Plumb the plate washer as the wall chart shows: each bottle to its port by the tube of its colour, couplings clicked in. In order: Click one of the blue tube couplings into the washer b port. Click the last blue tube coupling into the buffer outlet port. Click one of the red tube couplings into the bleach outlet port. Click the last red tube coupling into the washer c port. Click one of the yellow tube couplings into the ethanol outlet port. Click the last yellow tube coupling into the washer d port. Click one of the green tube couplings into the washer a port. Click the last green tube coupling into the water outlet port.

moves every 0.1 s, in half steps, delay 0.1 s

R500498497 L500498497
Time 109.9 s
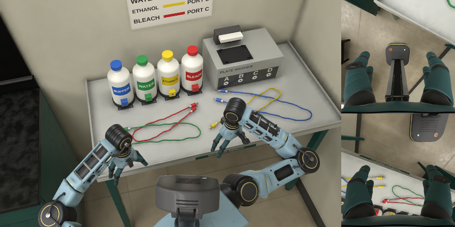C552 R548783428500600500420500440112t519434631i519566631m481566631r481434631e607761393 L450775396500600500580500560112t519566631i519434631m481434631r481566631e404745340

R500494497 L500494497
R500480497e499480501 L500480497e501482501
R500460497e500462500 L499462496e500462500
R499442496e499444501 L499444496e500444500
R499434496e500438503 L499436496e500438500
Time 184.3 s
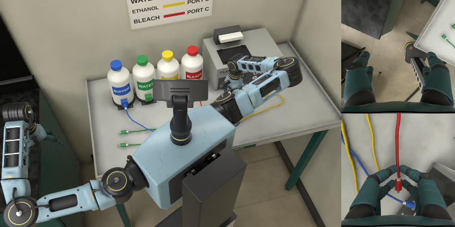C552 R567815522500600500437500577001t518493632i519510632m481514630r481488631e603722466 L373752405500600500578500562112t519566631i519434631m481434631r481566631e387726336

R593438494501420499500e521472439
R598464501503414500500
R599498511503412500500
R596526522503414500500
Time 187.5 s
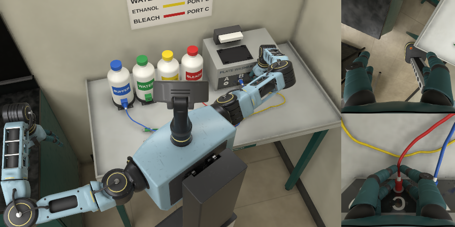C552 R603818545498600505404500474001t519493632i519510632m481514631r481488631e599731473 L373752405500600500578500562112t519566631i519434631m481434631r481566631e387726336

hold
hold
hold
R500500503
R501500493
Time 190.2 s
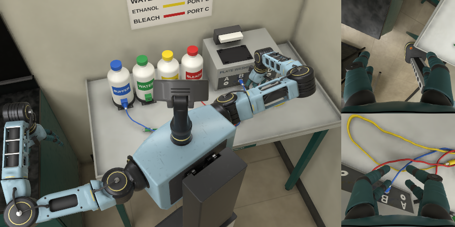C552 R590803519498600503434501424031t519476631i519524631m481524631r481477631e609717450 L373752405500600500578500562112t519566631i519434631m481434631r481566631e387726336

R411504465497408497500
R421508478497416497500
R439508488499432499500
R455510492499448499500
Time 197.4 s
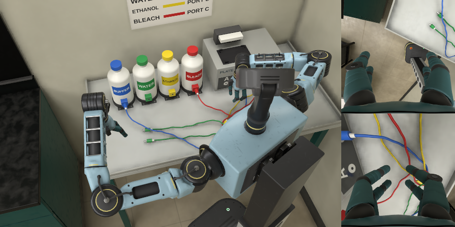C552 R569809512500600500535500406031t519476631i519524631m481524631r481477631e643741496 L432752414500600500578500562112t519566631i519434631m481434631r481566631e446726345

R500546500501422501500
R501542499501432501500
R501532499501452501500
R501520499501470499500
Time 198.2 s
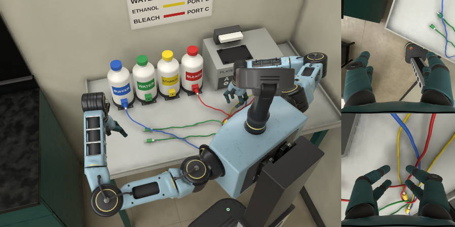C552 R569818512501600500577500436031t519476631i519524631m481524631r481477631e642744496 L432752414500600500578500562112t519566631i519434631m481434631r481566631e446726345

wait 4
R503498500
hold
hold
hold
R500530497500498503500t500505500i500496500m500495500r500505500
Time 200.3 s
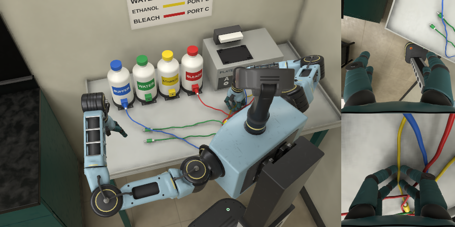C552 R569828512499600500578501437002t519493631i519511631m481509631r481491631e640747497 L432753414500600500578500562112t519566631i519434631m481434631r481566631e446726345

Rt500505500m500495500r500506500
Rt500506499m500494499r500507499
Rm500493499r500508499
Rm500492499
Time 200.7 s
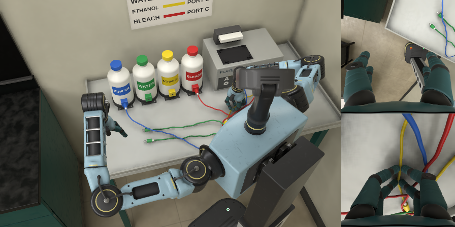C552 R569828512499600500578501437000t519497632i519514631m481508632r481492633e640747497 L432752414500600500578500562112t519566631i519434631m481434631r481566631e446726345

R503506500t500507496i500489496m500486494r500514493
R507504504t500519488i500470484m500469479r500532479
R510504513t500529479i500457469m500456462r500544461
R517502525501502499500t500530476i500456464m500454457r500546456
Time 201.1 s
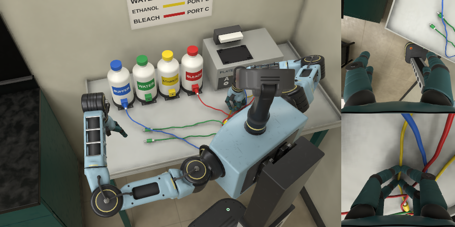C552 R569828512499600500578501437000t519499631i519512631m481506632r481495632e640747497 L432753414500600500578500562112t519566631i519434631m481434631r481566631e446726345

R521500532501506499500m500456458r500544457
R523500534501516499500r500544458
R521500530500526500500
R516500524500538500500
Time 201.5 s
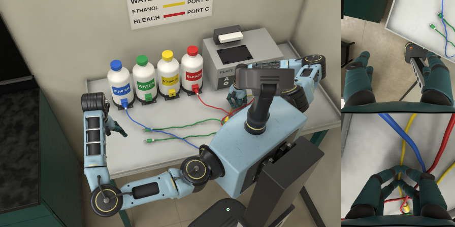C552 R572828517499600500575500433000t519500630i519511630m481506632r481495632e641746496 L432752414500600500578500562112t519566631i519434631m481434631r481566631e446726345

R509500520500548500500
R504500518501554499500
R502500518500558500500
R503500517500560500500
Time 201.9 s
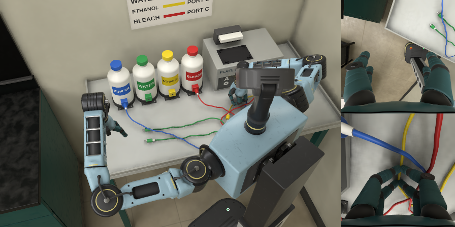C552 R574828521499600500554500416000t519500630i519511630m481506632r481495632e641746496 L432752414500600500578500562112t519566631i519434631m481434631r481566631e446726345

R503500517500560500500
R503500517500556500500
R503500514500548500500
R501500510500536500500
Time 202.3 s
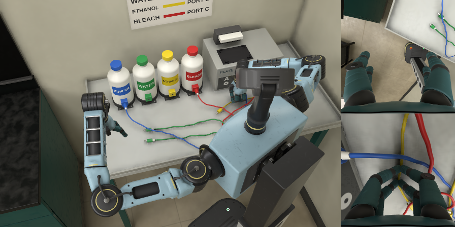C552 R574828524499600500524500403000t518500630i519511630m481506632r481495632e641747496 L432752414500600500578500562112t519566631i519434631m481434631r481566631e446726345

R501500504500524500500
hold
R501500501501506499500
hold
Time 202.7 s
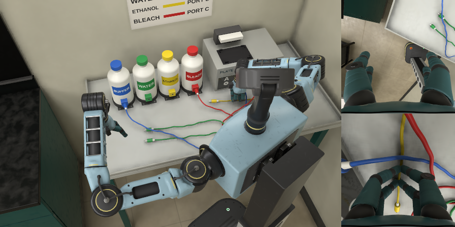C552 R574828525499600500511500401000t518500630i519511630m481506632r481495632e641747496 L432752414500600500578500562112t519566631i519434631m481434631r481566631e446726345

hold
R501500499
hold
Rt500525481i500461470m500460465r500540464
Rt500507492i500478487m500479484r500521484
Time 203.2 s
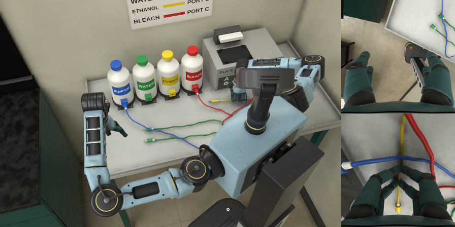C552 R574828525500600500510500401000t518500630i519511630m481506632r481495632e640747496 L432752414500600500578500562112t519566631i519434631m481434631r481566631e446726345

Rt500485500i500503499m500507498r500493498
Rt500478501i500513501m500518499r500482499
Rt500477502i500517502m500520500r500480500
Rt500486501i500513502m500516501
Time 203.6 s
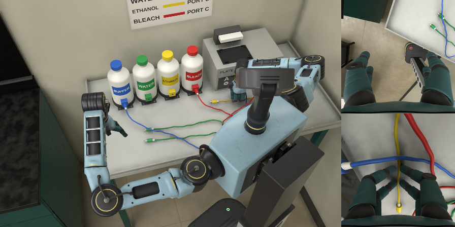C552 R574828525500600500510500401014t519484630i519515630m481514630r481486630e640747496 L432752414500600500578500562112t519566631i519434631m481434631r481566631e446726345

Rt500495500m500506500r500493500
Rt500501500i500501500m500501500r500499500
R501498499
hold
R499498499
R493498499
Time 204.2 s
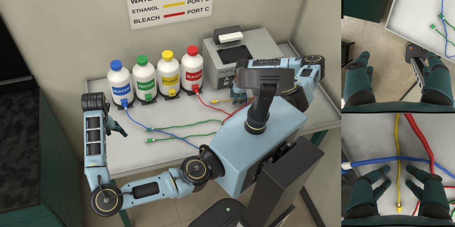C552 R574828525500600500510500401031t519477631i519524631m481524631r481476631e640747496 L432752414500600500578500562112t519566631i519434631m481434631r481566631e446726345

R480498497500498500500e485502510
R466498497
R450498496500496500500
R439500496500494500500
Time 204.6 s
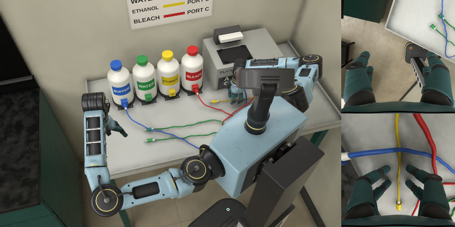C552 R569828525500600500511500401031t519477631i519524631m481524631r481476631e637748498 L432752414500600500578500562112t519566631i519434631m481434631r481566631e446726345

R436500496500494500500
R439500496
R452498497501496501500
R466498497
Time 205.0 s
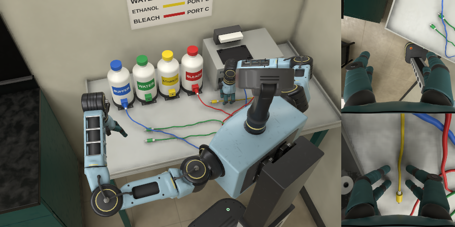C552 R560828525500600500514500401031t519477631i519524631m481524631r481476631e631752501 L432752414500600500578500562112t519566631i519434631m481434631r481566631e446726345

R482498499
hold
hold
hold
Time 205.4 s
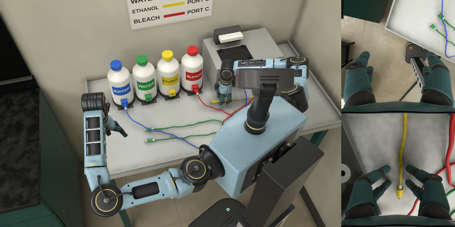C552 R556828524500600500515500401031t519477631i519524631m481524631r481476631e627753502 L432752414500600500578500562112t519566631i519434631m481434631r481566631e446726344

R480500492500504500500t500505500i500495500m500496500r500504500
R462500488500506500500
R457500486i500495500r500504500
R467500490500504500500t500505500i500495500m500496500r500504500
Rt500505500i500495500m500496500r500504500
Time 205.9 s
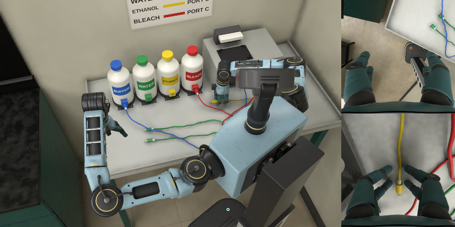C552 R552828523500600500513500401022t519481631i519519631m481521631r481480631e624755502 L432752414500600500578500562112t519566631i519434631m481434631r481566631e446726344

Ri500495500r500504500
Rt500505500i500495500m500496500r500504500
Rt500505500i500495500m500496500r500504500
Ri500495500r500504500
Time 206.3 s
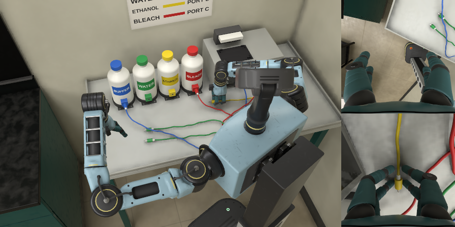C552 R550828523500600500512500401012t519486631i519514631m481517631r481484631e622755503 L432752414500600500578500562112t519566631i519434631m481434631r481566631e446726344

Rt500505500i500495500m500501500r500499500
Rt500505500i500495500
Rt500505500i500495500
R501500499t500506499i500494499
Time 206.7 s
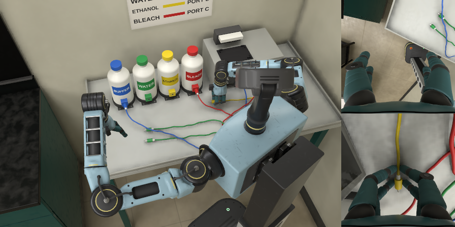C552 R550828523500600500512500401003t519491632i519510632m481517631r481484631e622755503 L432752414500600500578500562112t519566631i519434631m481434631r481566631e446726344

Rt500508496i500489495m500490497r500510497
Rt500520488i500470482m500472486r500529486
Rt500531479i500457465m500458472r500542471
Rt500534476i500455460m500456467r500543466
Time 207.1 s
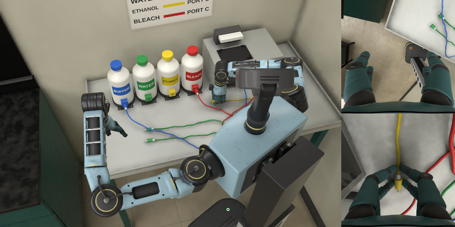C552 R550828522500600500512500401002t518491632i519510632m481515630r481486630e622755503 L432752414500600500578500562112t519566631i519434631m481434631r481566631e446726345

Rm500457467
Rt500533476
hold
R501494499
R503484497
R500466494500502500500
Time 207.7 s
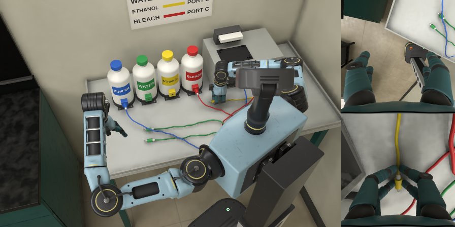C552 R550828522500600500512500401001t518492631i519509631m481514630r481487630e622755503 L432753414500600500578500562112t519566631i519434631m481434631r481566631e446726345

R494444489500508500500
R483426480500518500500
R470412468500532500500
R453408456499546501500
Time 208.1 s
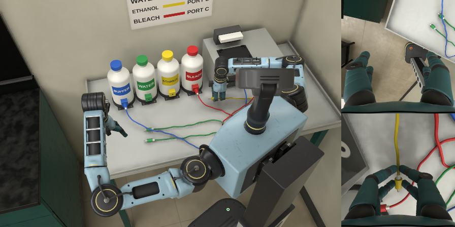C552 R548819521500600500506500400001t518492631i519509631m481514630r481487630e623753503 L432752414500600500578500562112t519566631i519434631m481434631r481566631e446726344

R437412447499562501500
R422422442499574501500
R411438443499580501500e414502513
R404462447500584503500
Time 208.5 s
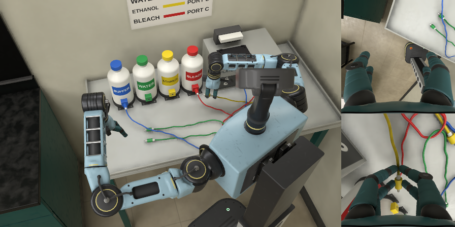C552 R536804511499600500466500406001t518492631i519509631m481514630r481487630e613752506 L432752414500600500578500562112t519566631i519434631m481434631r481566631e446726345

R399488454501584501500
R398514461501584501500
R397532471501584501500
R395546484500582503500
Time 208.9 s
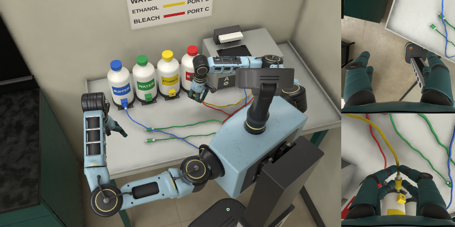C552 R519804505500600502426501432000t518492631i519509631m481514630r481487630e595755505 L432753414500600500578500562112t519566631i519434631m481434631r481566631e446726344

R395554498503578503500
R402558510503568503500
R415558520503554503500
R435550523503538503500
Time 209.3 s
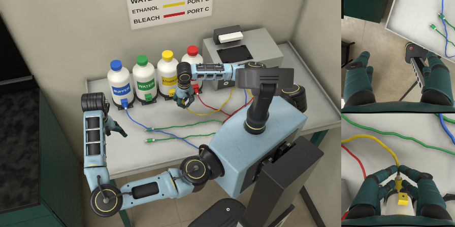C552 R504812505500600502407501463000t518492631i519508631m481514630r481487630e582758501 L432753414500600500578500562112t519566631i519434631m481434631r481566631e446726344

R455538520503522503500
R475524514
R487514510
hold
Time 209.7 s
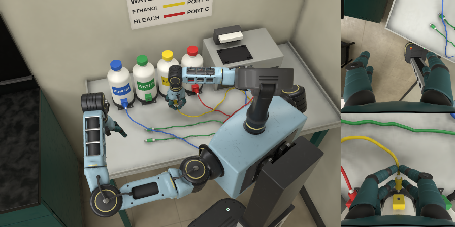C552 R496818508501600503403501476000t518492631i519508631m481514630r481487630e572759496 L432753414500600500578500562112t519566631i519434631m481434631r481566631e446726344

hold
hold
hold
hold
hold
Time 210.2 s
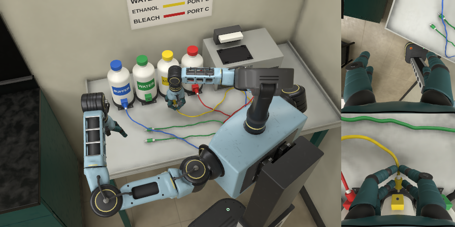C552 R495819509500600503403501476000t518492631i519508631m481514630r481487630e571759495 L432753414500600500578500562112t519566631i519434631m481434631r481566631e446726344

hold
R506498500
hold
hold
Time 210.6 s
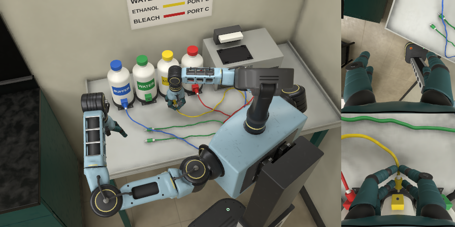C552 R495819509500600503403501476000t518492631i519508631m481514630r481487630e571760495 L432753414500600500578500562112t519566631i519434631m481434631r481566631e446726344

hold
hold
R503498508503502503500
R503496517506500503500
R502496527506500503500
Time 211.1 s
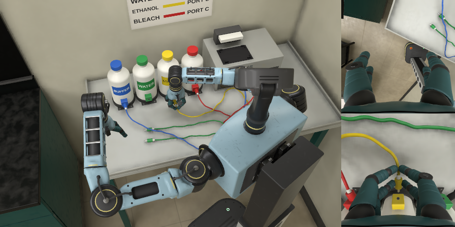C552 R495818510499600505403500476000t518492631i519508631m481514630r481487630e572759496 L432753414500600500578500562112t519566631i519434631m481434631r481566631e446726344

R499498530
R496498530
R496498524
R499498521
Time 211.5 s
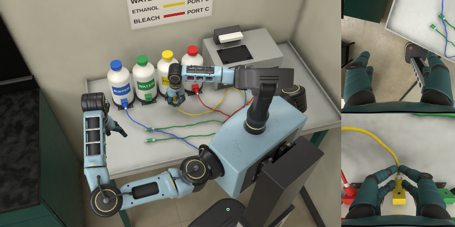C552 R495818515499600506403500476000t518492631i519508631m481514630r481487630e571758495 L432753414500600500578500562112t519566631i519434631m481434631r481566631e446726344

R499498518501500501500
R499498521
R499498521
R499498524
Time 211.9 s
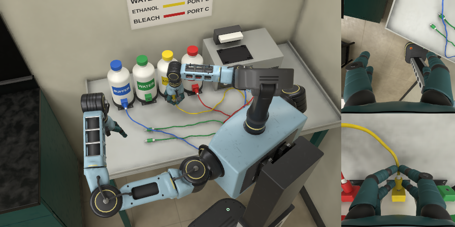C552 R494818517498600506403500475000t518492631i519508631m481514630r481488630e569757495 L432753414500600500578500562112t519566631i519434631m481434631r481566631e446726344

R500500523
R499500524
R499500524
hold
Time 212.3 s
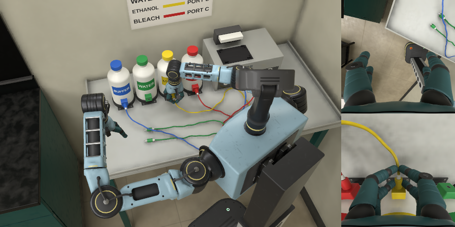C552 R493818519498600506403500475000t518492631i519508631m481514630r481488630e567757494 L432752413500600500578500562112t519566631i519434631m481434631r481566631e446726345

hold
hold
hold
R504500504
R507500496
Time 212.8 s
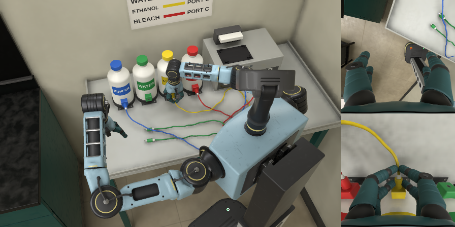C552 R493818519498600505403500475000t518492631i519508631m481514630r481488630e567756494 L432752413500600500578500562112t519566631i519434631m481434631r481566631e446726345

R507502493
hold
hold
hold
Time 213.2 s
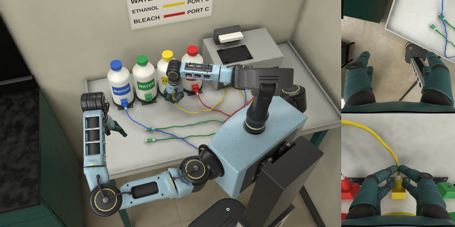C552 R493818519498600506403499476000t518492631i519508631m481514630r481488630e569757495 L432753415500600500578500562112t519566631i519434631m481434631r481566631e446726345

hold
hold
R506500497t500529480i500460466m500460471r500539471
R506500500t500513491i500478485m500477487r500522487
Rt500492499i500504498m500500499r500498499
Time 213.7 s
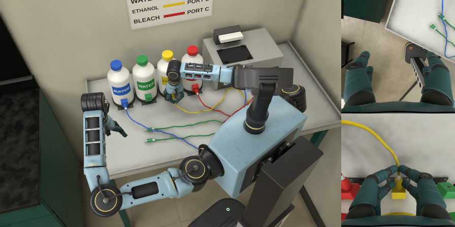C552 R493818519498600506403500476000t518492631i519509631m481514630r481488630e569757495 L432753414500600500578500562112t519566631i519434631m481434631r481566631e446726344

R506498497t500485500i500515500m500509501r500489501
R507488490t500483501i500517501m500510501r500488501
R508476480t500488501m500510501r500488501
R515458465500496500500t500496500i500506500m500505500r500495500e520490517
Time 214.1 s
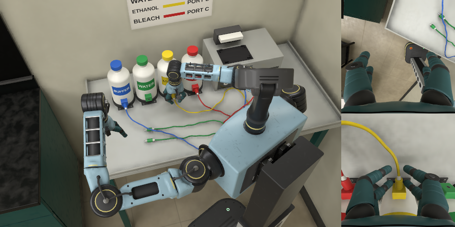C552 R494817518498600507403500476031t518476631i519523631m481523631r481477631e570757495 L432753414500600500578500562112t519566631i519434631m481434631r481566631e446726344

R521442448500488500500i500501500m500501500r500499500
R532432433499474499500t500501500m500499500
R541430425496460499500
R549438419496444499500m500499500
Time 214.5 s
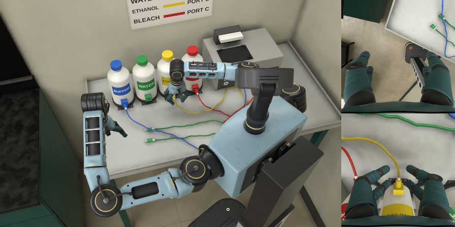C552 R497808510497600507405500468032t518476631i519524631m481524631r481476631e574756498 L432753414500600500578500562112t519566631i519434631m481434631r481566631e446726344

R557452416497430497500
R563472411496422496500
R569486408496416496500
R570496403496414496500
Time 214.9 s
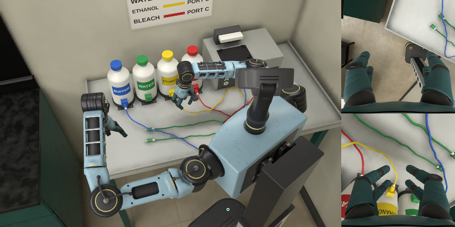C552 R506801496496600504424500435032t518476631i519524631m481524631r481476631e583755502 L432753414500600500578500562112t519566631i519434631m481434631r481566631e446726344

R570498403497414494500
R570500403497414494500
R570502403497414494500e525500506
R570508403497414494500e521500504
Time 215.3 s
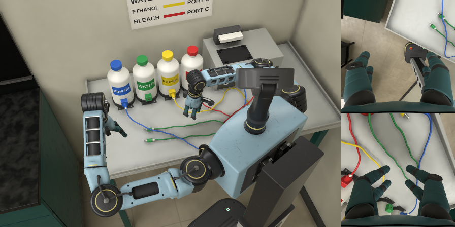C552 R516801481496600502463500407032t518476631i519524631m481524631r481476631e590757504 L432753414500600500578500562112t519566631i519434631m481434631r481566631e446726344

R567518406497414494500
R560532416500418494500
R552544428499426496500
R541552445499438496500
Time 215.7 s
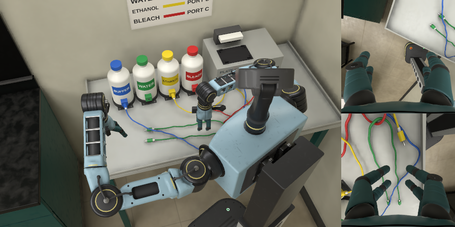C552 R527804466499600500510501400032t518476631i519524631m481524631r481476631e593757504 L432753414500600500578500562112t519566631i519434631m481434631r481566631e446726344

R531554460499452496500
R521546476499470499500
R513534487500484500500
R506520494
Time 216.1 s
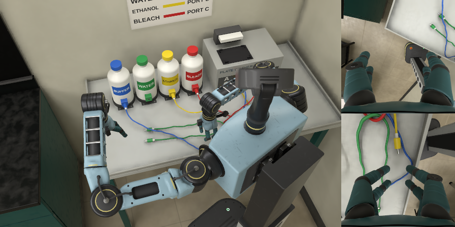C552 R531812460500600500535500406032t518476631i519524631m481524631r481476631e594760503 L432753414500600500578500562112t519566631i519434631m481434631r481566631e446726344

R503510497500498500500
R501504499
hold
R503500500
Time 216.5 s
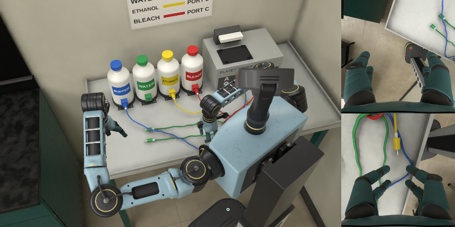C552 R531814459500600500536500407032t518476631i519524631m481524631r481476631e594761502 L432753414500600500578500562112t519566631i519434631m481434631r481566631e446726344

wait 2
R499510504500494500500
R494524506501490501500
R494546506501490501500
R497562503
